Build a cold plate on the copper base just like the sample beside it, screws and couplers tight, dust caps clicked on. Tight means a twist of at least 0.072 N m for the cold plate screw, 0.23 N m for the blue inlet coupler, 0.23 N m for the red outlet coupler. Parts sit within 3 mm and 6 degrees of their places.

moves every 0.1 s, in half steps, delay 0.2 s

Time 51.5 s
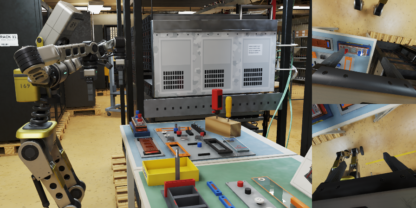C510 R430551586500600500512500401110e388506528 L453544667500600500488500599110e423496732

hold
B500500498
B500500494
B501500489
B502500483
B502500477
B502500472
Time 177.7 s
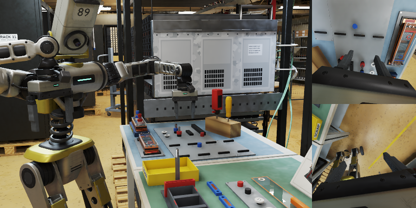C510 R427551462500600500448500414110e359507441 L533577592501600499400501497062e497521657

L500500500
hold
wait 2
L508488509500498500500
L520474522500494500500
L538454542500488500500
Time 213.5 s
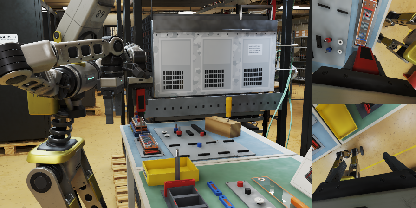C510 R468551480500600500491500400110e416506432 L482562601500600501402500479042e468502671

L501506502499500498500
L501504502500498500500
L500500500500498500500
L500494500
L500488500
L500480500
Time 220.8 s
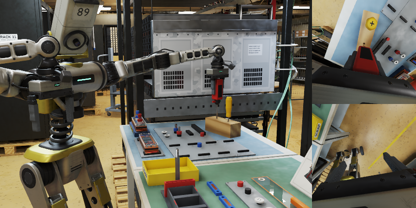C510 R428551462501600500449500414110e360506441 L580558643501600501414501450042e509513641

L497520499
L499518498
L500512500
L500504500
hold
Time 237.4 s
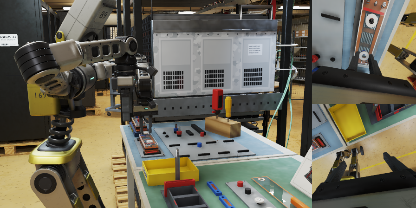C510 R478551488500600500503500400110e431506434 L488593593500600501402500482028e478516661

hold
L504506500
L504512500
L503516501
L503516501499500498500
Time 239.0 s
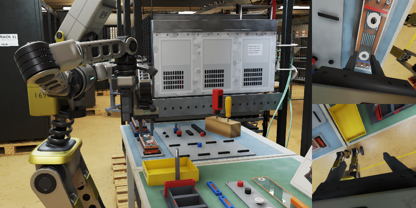C510 R478551488500600500503500400110e431506434 L489597593500600500402500482038e478519661

L511472506500492500500
L530470520500478500500
L554478535500460500500
L576492550498442501500e481494521
L592498561500430500500
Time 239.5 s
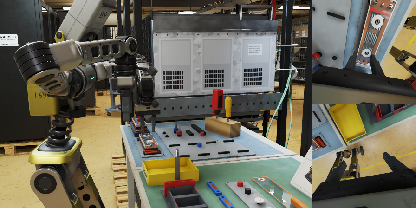C510 R478551488500600500503500400110e431506434 L492592595501600500403501475038e476516663

L598500565500426500500
L597500563500428500500
L593500560500430500500
L576500550502442499500
L551502532502460499500
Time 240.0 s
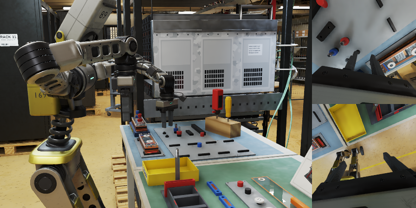C510 R478551488500600500503500400110e431506434 L516591611500600499438499422038e473517666

L529500518502478499500
hold
hold
hold
hold
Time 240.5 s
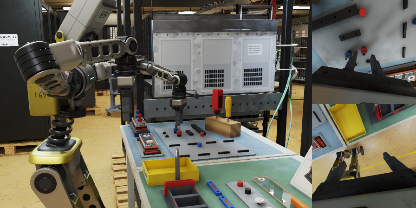C510 R478551488500600500503500400110e431506434 L529591619499600500467500406038e475518664

L500514500
L498528501499500498500
L498536501
L500538500
L499534498
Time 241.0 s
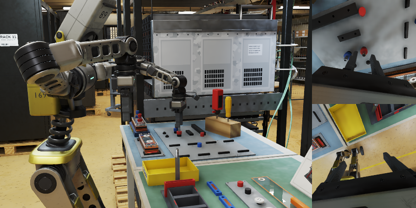C510 R478551488500600500503500400110e431506434 L528594619500600500467500406038e475520664

L500524500
L500516500
L500510500500500500480
hold
hold
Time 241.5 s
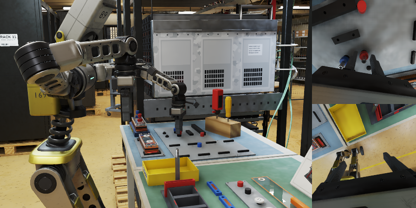C510 R478551488500600500503500400110e431506434 L528602619500600500467500406038e476523664

hold
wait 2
L500482500500500500490e498484501
L499462498500498500500
L490446487500488500500
L476440469500474500500
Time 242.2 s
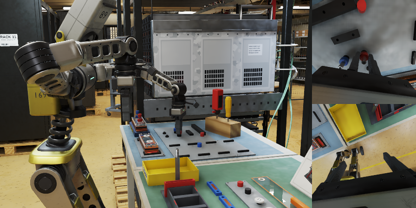C510 R478551488500600500503500400110e431506434 L528601619500600500467500406024e476522664

L458456442500450500500
L441478419498430501500
L431494406499420503500
L428498403499414503500e527482458
L428500403500412500500e531476445
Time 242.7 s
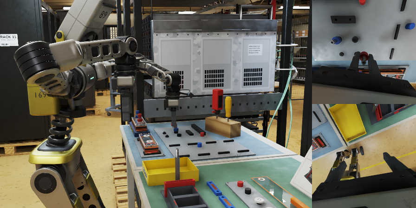C510 R478551488500600500503500400110e431506434 L519589607501600500502500400024e476515663

L428500403500414500500
L432500407498418501500
L438500416498424501500
L453504437498444501500
L472508464499466503500
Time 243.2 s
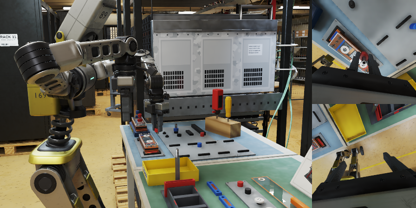C510 R478551488500600500503500400110e431506434 L499589581501600500573499432024e485511647

L487508484499484503500
hold
hold
L502502499500496500500
L503506501500484500500
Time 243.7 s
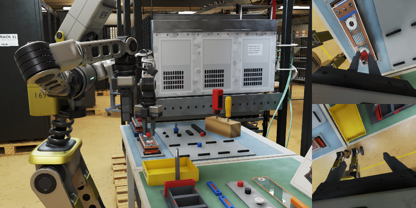C510 R478551488500600500503500400110e431506434 L492590571500600500590500456024e488511639

L503510501500472500500
L503510501499476498500
L503510501499486498500
L501512502
L500512500
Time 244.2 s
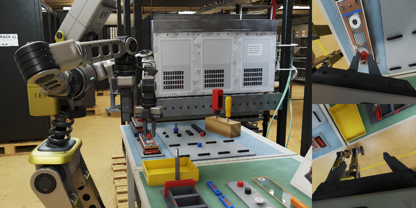C510 R478551488500600500503500400110e431506434 L493592571500600500596499471024e488512639

L500510500
L500508500
hold
hold
L503502501502550499500
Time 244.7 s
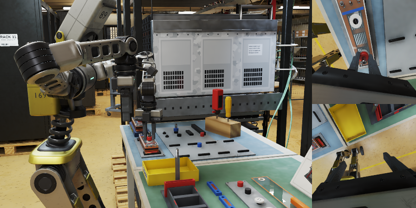C510 R478551488500600500503500400110e431506434 L492595571500600500596499473024e489513638

L503502501502598499500e501500497
L503502501502616499500
L503502501502618499500
L503502501500616500500
L503502501500616500500e500500500
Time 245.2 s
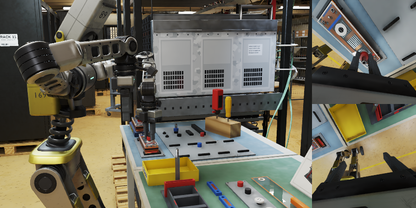C510 R478551488500600500503500400110e431506434 L493595571500600500565500424024e489513638

L503502501501618497500
L502502499501618497500
L502502499500618500500
L502502499500618500500
L502502499502618499500e501498497
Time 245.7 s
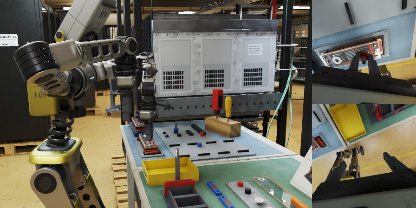C510 R478551488500600500503500400110e431506434 L493595571500600500461500408024e489514639

L502502499502616499500
L502502499499616498500
L502502499499618498500
L502502499502618499500e501500497
L502502499500618500500
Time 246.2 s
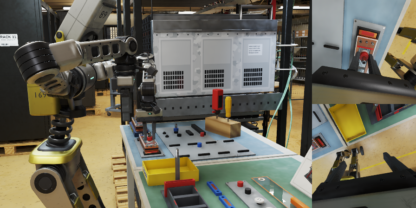C510 R478551488500600500503500400110e431506434 L492595571500600500400500494024e489515639

L502502499499618498500
L500502500499618498500e500500500
L500502500500618500500
L500502500500618500500
L500502500499616498500
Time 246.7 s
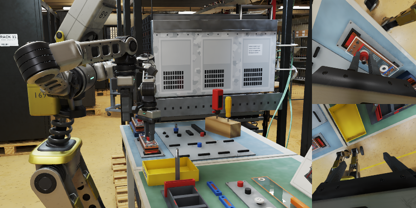C510 R478551488500600500503500400110e431506434 L492595571500600500451500587024e489516639

L500502500499616498500e499496498
L501502502500618500500
L501502502500618500500
L501502502502616499500
L501502502502608499500
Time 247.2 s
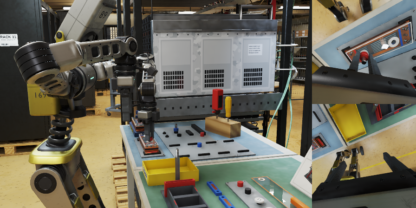C510 R478551488500600500503500400110e431506434 L492595571500600500557500582024e489516639

L501502502500568500500
L501502502500524500500
hold
hold
L501502502502500499514
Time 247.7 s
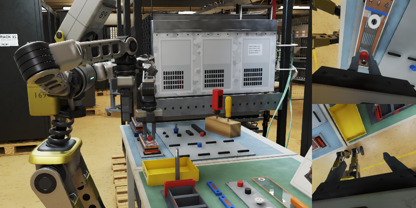C510 R478551488500600500503500400110e431506434 L492595571500600500598500521024e489517640

L501502502502500499510
hold
hold
L499500498498490501500
L499500498498450501500e499494498
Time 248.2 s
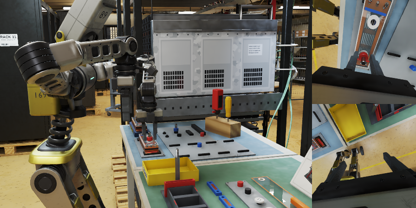C510 R478551488500600500503500400110e431506434 L493595572500600500598500521034e489517639

L500500500500406500500
L500500500500388500500
L500500500500386500500
L500500500500384500500
L500500500500384500500e500494500
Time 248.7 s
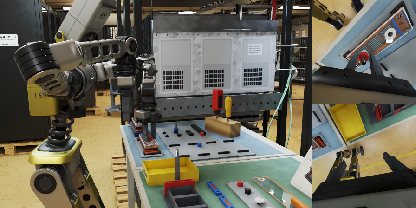C510 R478551488500600500503500400110e431506434 L493595571500600500561500579034e489516639

L500500500500384500500
L500500500500384500500
L500500500500384500500
L500500500499384498500e499494503
L500500500499384498500
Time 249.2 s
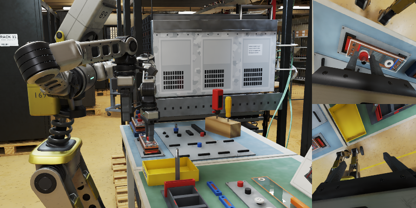C510 R478551488500600500503500400110e431506434 L493595571500600500457500590034e489516639

L500498500498384501500
L502498499498384501500e500498500
L500500500500384500500
L500500500500384500500
L500500500500384500500e499492498
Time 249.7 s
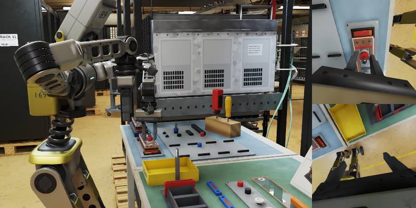C510 R478551488500600500503500400110e431506434 L493595571500600500400500502034e489515639

L500500500500384500500
L500500500500384500500
L500500500498384501500
L500500500498384501500
L500500500500384500500e500494496
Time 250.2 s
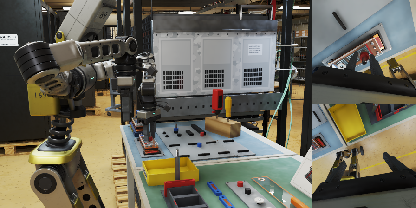C510 R478551488500600500503500400110e431506434 L493595571500600500454500411034e489514639

L500500500500384500500
L500500500500384500500
L498500501500384500500
L500500500500384500500e500492496
L500500500500392500500
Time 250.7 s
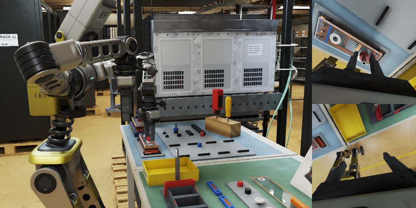C510 R478551488500600500503500400110e431506434 L493595571500600500559500419034e489514639

L500500500500432500500
L500500500500476500483
hold
hold
hold
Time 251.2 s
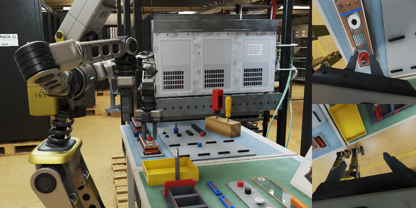C510 R478551488500600500503500400110e431506434 L493595571501600500595499470034e489513638

hold
hold
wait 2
L500500500500508500500
L500500500500550500490
L500500500500594500500
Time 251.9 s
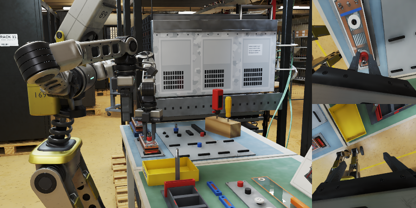C510 R478551488500600500503500400110e431506434 L493595571501600500595499469024e489513638

L500500500500612500500
L500500500500614500500e500502500
L500500500500616500500
L500500500502616499500
L500500500502616499500
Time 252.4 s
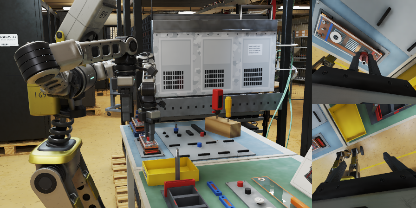C510 R478551488500600500503500400110e431506434 L493595571500600500544500410024e489514639

L501500502500616500500e499498498
L501500502502616499500
L499500503502616499500
L499500503500616500500
L501500502502616499500
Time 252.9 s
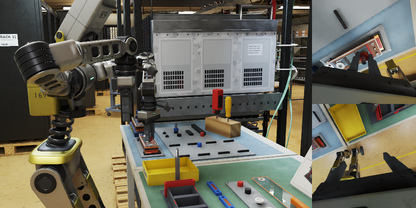C510 R478551488500600500503500400110e431506434 L493595571500600500439500421024e489514639

L501500502502616499500e500494500
L501500502502616499500
L501500502502618499500
L502500504499616498500
L502500504499616498500
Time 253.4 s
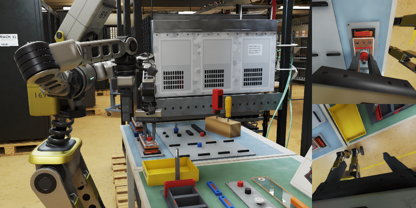C510 R478551488500600500503500400110e431506434 L492595571500600500402500519024e489515639

L502500504501616497500e499494498
L503500501501616497500
L503500501501616497500
L503500501501616497500
L503500501501616497500
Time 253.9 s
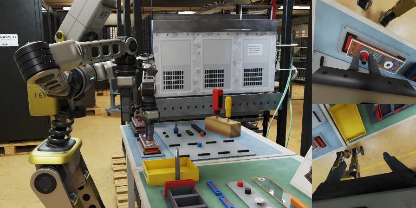C510 R478551488500600500503500400110e431506434 L492595571500600500473500596024e489516639

L503500501502616499500
L503500501502618499500e500494500
L503500501499618498500
L503500501501608497500
L502500499501566497500
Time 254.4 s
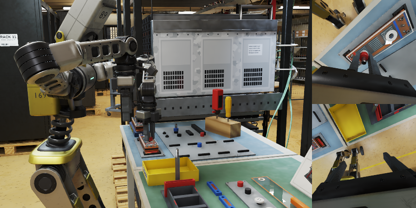C510 R478551488500600500503500400110e431506434 L492595571500600500574500567024e489516639

L502500499500524500500
hold
hold
L502500499499498498515
L502500499499498498510
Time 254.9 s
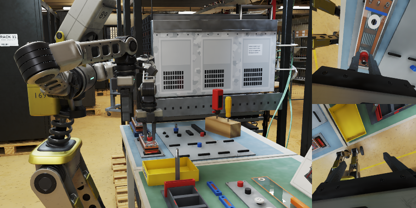C510 R478551488500600500503500400110e431506434 L492595571500600500598500521024e489517640

hold
hold
L498500501500492500500
L498500501500452500500
L500500500500408500500e500492496
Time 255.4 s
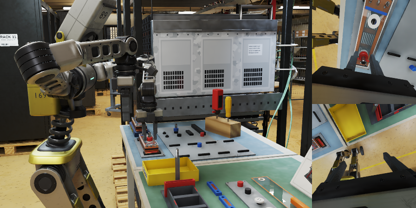C510 R478551488500600500503500400110e431506434 L493595571501600499598500522034e489517640

L500500500501388502500
L500500500500384500500
L500500500500384500500
L500500500498384501500
L500500500498384501500e499496503
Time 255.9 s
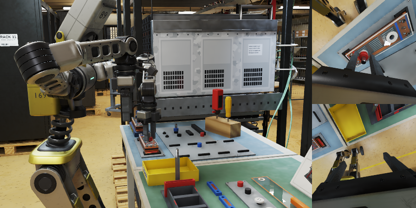C510 R478551488500600500503500400110e431506434 L493595571501600500552499585034e489516639

L500500500500384500500
L500500500500384500500
L500500500500384500500
L500500500500384500500e500494500
L499500498500384500500
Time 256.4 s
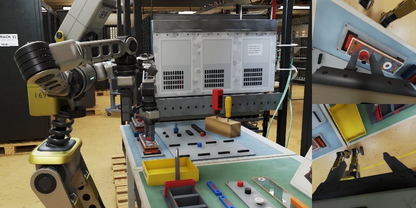C510 R478551488500600500503500400110e431506434 L493595571500600500447500585034e489516639

L500500500500384500500
L500500500497384499500
L500500500499384498500e499494503
L500500500500384500500
L500500500500384500500
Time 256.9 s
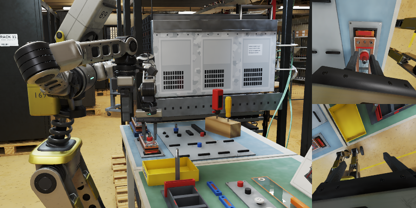C510 R478551488500600500503500400110e431506434 L493595571501600500400501490034e489516639

L500500500498384501500
L500500500498384501500e499494498
L500500500500384500500
L500500500500384500500
L500500500500384500500
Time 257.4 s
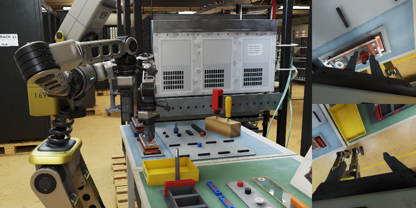C510 R478551488500600500503500400110e431506434 L493595571500600500464500407034e489515639

L500500500500384500500
L500500500500384500500e500494500
L500500500498384501500
L500500500498392501500
L500500500500432500500
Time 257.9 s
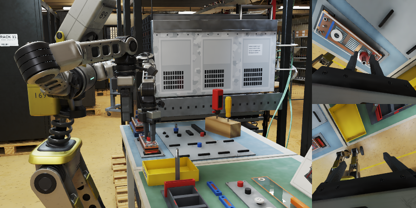C510 R478551488500600500503500400110e431506434 L493595571501600500567500426034e489514638

L500500500500476500483
hold
hold
hold
L500500500500508500500
